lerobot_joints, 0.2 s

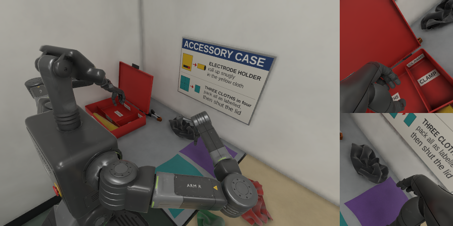R joints 80 50 -73 109 58 -66 40, 536 -166 971, 9 3 -100, 93 34 10, 96, tips 15 -12 123, 21 104 125, 4 107 125, -12 107 122, -27 101 104. L joints 72 89 -63 118 77 -65 29, 416 402 979, -6 0 -100, -100 5 6, 32, tips 15 -23 124, 21 -70 126, 4 -70 125, -13 -71 122, -28 -73 110. Torso joints 274. Base. Camera -92 -482 1559, 64 54 -55, 67 -74 5
{"right_j1.pos": 80.0, "right_j2.pos": 50.1, "right_j3.pos": -72.6, "right_j4.pos": 108.9, "right_j5.pos": 57.8, "right_j6.pos": -65.8, "right_j7.pos": 40.3, "right_grip.pos": 100, "right_thumb_x.pos": 14.9, "right_thumb_y.pos": -12.4, "right_thumb_z.pos": 122.9, "right_index_x.pos": 21.1, "right_index_y.pos": 104.4, "right_index_z.pos": 124.7, "right_middle_x.pos": 4.1, "right_middle_y.pos": 106.6, "right_middle_z.pos": 125.4, "right_ring_x.pos": -12.4, "right_ring_y.pos": 107.1, "right_ring_z.pos": 121.6, "right_little_x.pos": -27.2, "right_little_y.pos": 101.4, "right_little_z.pos": 103.8, "left_j1.pos": 71.7, "left_j2.pos": 88.9, "left_j3.pos": -62.8, "left_j4.pos": 118.0, "left_j5.pos": 76.9, "left_j6.pos": -65.5, "left_j7.pos": 29.0, "left_grip.pos": 33, "left_thumb_x.pos": 14.9, "left_thumb_y.pos": -23.4, "left_thumb_z.pos": 124.2, "left_index_x.pos": 21.2, "left_index_y.pos": -69.8, "left_index_z.pos": 125.8, "left_middle_x.pos": 3.8, "left_middle_y.pos": -70.0, "left_middle_z.pos": 125.1, "left_ring_x.pos": -12.8, "left_ring_y.pos": -71.0, "left_ring_z.pos": 121.7, "left_little_x.pos": -27.9, "left_little_y.pos": -73.2, "left_little_z.pos": 109.5, "t1.pos": 274.2, "forward.pos": 0.0, "left.pos": 0.0, "turn_left.pos": 0.0}

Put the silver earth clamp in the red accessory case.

{"right_j1.pos": 80.1, "right_j2.pos": 50.1, "right_j3.pos": -72.6, "right_j4.pos": 108.9, "right_j5.pos": 57.8, "right_j6.pos": -65.8, "right_j7.pos": 40.3, "right_grip.pos": 100, "right_thumb_x.pos": 15.2, "right_thumb_y.pos": -12.5, "right_thumb_z.pos": 123.1, "right_index_x.pos": 21.2, "right_index_y.pos": 106.0, "right_index_z.pos": 124.0, "right_middle_x.pos": 4.0, "right_middle_y.pos": 106.6, "right_middle_z.pos": 125.5, "right_ring_x.pos": -12.3, "right_ring_y.pos": 107.4, "right_ring_z.pos": 121.7, "right_little_x.pos": -27.9, "right_little_y.pos": 104.6, "right_little_z.pos": 101.6, "left_j1.pos": 71.8, "left_j2.pos": 86.9, "left_j3.pos": -62.5, "left_j4.pos": 119.4, "left_j5.pos": 74.2, "left_j6.pos": -67.1, "left_j7.pos": 32.6, "left_grip.pos": 36, "left_thumb_x.pos": 14.9, "left_thumb_y.pos": -21.4, "left_thumb_z.pos": 124.2, "left_index_x.pos": 21.2, "left_index_y.pos": -72.8, "left_index_z.pos": 124.8, "left_middle_x.pos": 3.8, "left_middle_y.pos": -72.0, "left_middle_z.pos": 125.1, "left_ring_x.pos": -12.8, "left_ring_y.pos": -73.0, "left_ring_z.pos": 121.7, "left_little_x.pos": -27.9, "left_little_y.pos": -75.1, "left_little_z.pos": 109.5, "t1.pos": 274.2, "forward.pos": -0.1, "left.pos": 0.0, "turn_left.pos": 0.0}
